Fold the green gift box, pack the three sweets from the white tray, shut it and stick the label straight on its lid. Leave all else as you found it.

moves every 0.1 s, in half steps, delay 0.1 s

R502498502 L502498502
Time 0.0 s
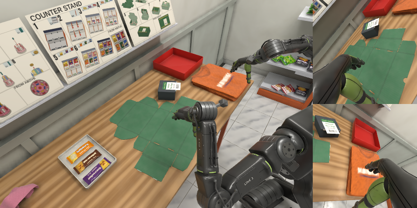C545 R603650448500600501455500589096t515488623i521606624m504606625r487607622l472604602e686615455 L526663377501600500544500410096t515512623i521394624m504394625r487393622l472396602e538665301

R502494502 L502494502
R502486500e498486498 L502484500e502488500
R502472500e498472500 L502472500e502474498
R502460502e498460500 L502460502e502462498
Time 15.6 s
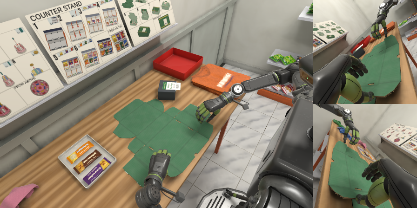C545 R551685402456587479421451463044t513515625i521574626m504574626r488575622l472577609e663637432 L502686347513587547475549416047t512488625i521426625m504426625r488425622l472423609e512670236

R519476520498504502500t505513499 L494470489t506484498
R540492542498508502500t501503500 L497482495t502494499
R544526541t498495500 L537508537t499504500
R529556530t498493501 L567538573t498506501
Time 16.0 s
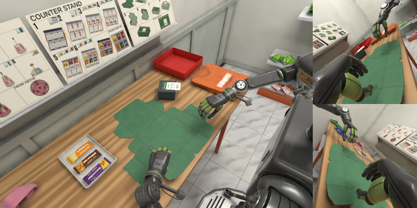C545 R556683407454587480421450466033t517526624i521574626m504574626r488575622l472577609e668634430 L503683347514587548476550417033t517474623i521426625m504426625r488425622l472423609e511668235

R509568512t498495500 L567564579t498505501
R487558488t499497500e479532505 L550572561
R470528466e468522511 L527564531
R461490455 L512546508t500501500
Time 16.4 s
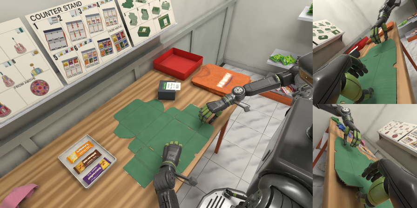C545 R556696408454586479421449466040t515520624i521574626m504574626r488575622l472577609e668639429 L516696362514587548476550417039t515480625i521426625m504426625r488425622l472423609e515679246

R463456455 L504522499
R469448464
R474466473t500501500 Lt501508501
R479484480 Lt501509502
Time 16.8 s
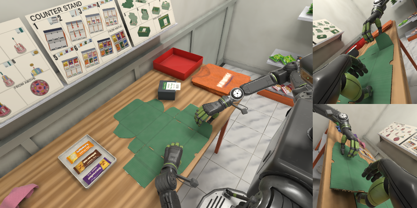C545 R549689399454587480421450465042t515518624i521574626m504574626r488575622l472577609e660637433 L516699362514586548476550417033t514474623i521426625m504426625r488425622l472423609e516681247

R482490482 Lt501511502
R481490480t501502500e472486512 Lt501512502
R481490480t501503500e474488512 Lt501512502
R481494478 Lt501513502
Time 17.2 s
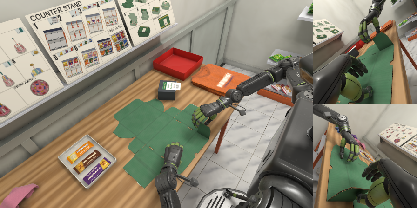C545 R545687395454587480421450465041t515518624i521574626m504574626r488575622l472577609e654633436 L516699362513587548476550417034t514475623i521426625m504426625r488425622l472423609e516681247

R473506469e473538500 Lt501514502
R467522462e472568494 Lt501515502
R468534466e473574488 Lt501516502
R480554482e480562486
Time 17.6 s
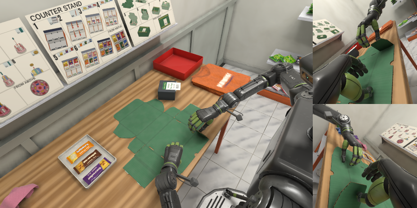C545 R539689387454587480421450465039t515520624i521574626m504574626r488575622l472577609e648640436 L516699363513586548476550417035t515476624i521426625m504426625r488425622l472423609e516681247

R492558493e491542488 L497500495t502517501
R500536498e496522493 L485464481t502518501
R500512500t500497500e500506498 L472438465t501517500
Rt499494501e500504498 L461446453t499499500
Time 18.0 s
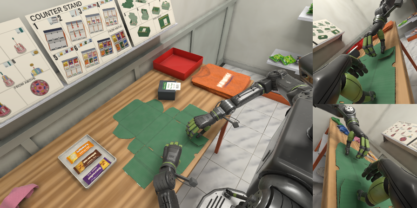C545 R538697386454586480421450466034t516526623i521574626m504574626r488575622l472577609e646649434 L513692359514587548476550417052t516493625i521426625m504426625r488425622l472423609e513677244

Rt499492501 L455466446t499490500
Rt499491502 L451472443t499488500
Rt499490502 L448484440
Rt499489502 L442508431
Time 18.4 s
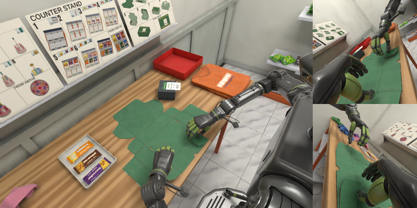C545 R537697386454586480421450466035t516525624i521574626m504574626r488575622l472577609e646649434 L504686348514586548476550417042t515483625i521426625m504426625r488425622l472423609e512670237

Rt499488501 L447534438
Rt499488501 L473554471t500499499
Rt499487501 L504556507
Rt499487501 L526534533
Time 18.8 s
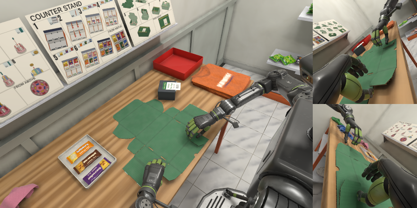C545 R537697385454586480421450466037t515523624i521574626m504574626r488575622l472577609e645649434 L496696339514586549476551417040t515480624i521426625m504426625r488425622l472423609e517670231

Rt499486501 L537498545
L539464545
Rt499485501 L539448545
Rt499485501 L544454552
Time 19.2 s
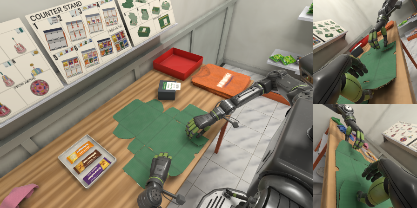C545 R537697385454586480421450466037t515522624i521574626m504574626r488575622l472577609e645649434 L503692347514587548476550417040t515481624i521426625m504426625r488425622l472423609e515672235

Rt499484501 L550476561
Rt499484501 L551506563t500498501
Rt499483501 L542536552
L525560529
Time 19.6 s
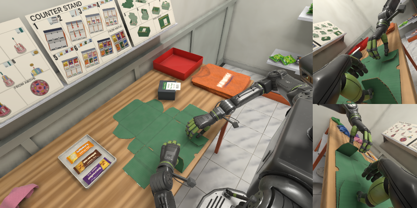C545 R537697386454586480421449466037t515522624i521574626m504574626r488575622l472577609e645649434 L515691361514587548476550417040t515481625i521426625m504426625r488425622l472423609e513678246

Rt499482501 L510562510t500499500
L504534501
Rt499482501 Lt500503500
Lt501507501
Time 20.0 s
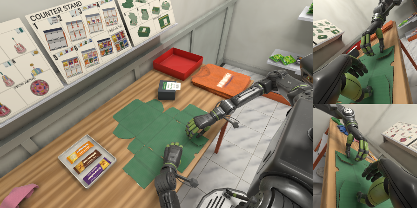C545 R537696385453586480421449465039t514520624i521574626m504574626r488575622l472577609e645649434 L516698362513587548476550417033t514474623i521426625m504426625r488425622l472423609e515680246

Lt501508501
Lt501510502
Lt502511502
R509500512t500482501 L495500497t502512502
R523462530 L481462480t502513502
R531430540t500485500e536414517 L468428466t501513501
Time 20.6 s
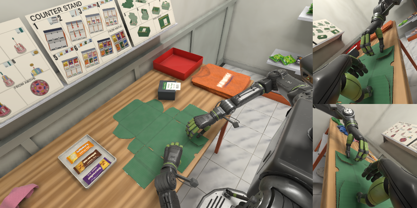C545 R538695387454587480420450466049t514511626i521574626m504574626r488575622l472577609e647644436 L515697361514587548476550417039t516480625i521426625m504426625r488425622l472423609e514678245

R528430535t501504500e535424509 L470430466t500502500
R523450530t501514499e533450501 L473450471t499495499
R519458531t501515499 L474456475t499493499
R513464538 L464462483
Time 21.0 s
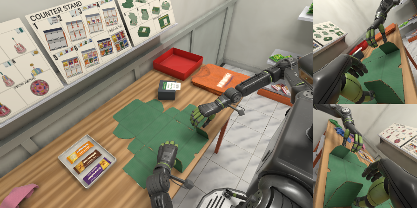C545 R544682395454587480420450466047t515513625i521574626m504574626r488575622l472577609e655632436 L508684354514587548476550417043t516484625i521426625m504426625r488425622l472423609e509670240

R491476561 L437476502
R470488585 L412488519
R453500594 L399500533
R444506598 L392506540
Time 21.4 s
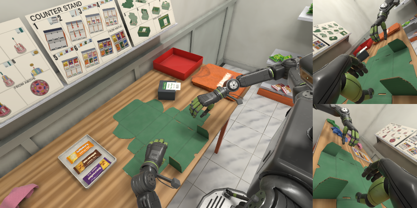C545 R541678410454587480421450465041t516519625i521574626m504574626r488575622l472577609e653636436 L493679356514587548476550417040t515481624i521426625m504426625r488425622l472423609e504670249

R442510599 L393508542500498500500
R445514596e434528506 L396512539502498500500
R449524593e427526504 L401526536
R453536584e426532498 L411538534
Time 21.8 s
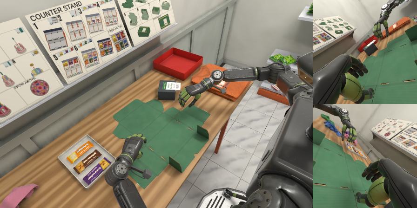C545 R529681429454587479421450465041t516519625i521574626m504574626r488575622l472577609e643642437 L472682365515586548476550417040t515481624i521426625m504426625r488425622l472423609e498669263

R462552568e429536493 L426552529
R472560547 L449560521
R483556524 L476558511
R495544503 L495544505
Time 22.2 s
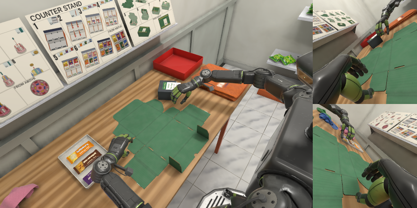C545 R520692445454586479421450465041t516519625i521574626m504574626r488575622l472577609e628649436 L455693372515586548476550417040t515481624i521426625m504426625r488425622l472423609e495667280

R500520498 L502522500
R502504498
R502498498
hold
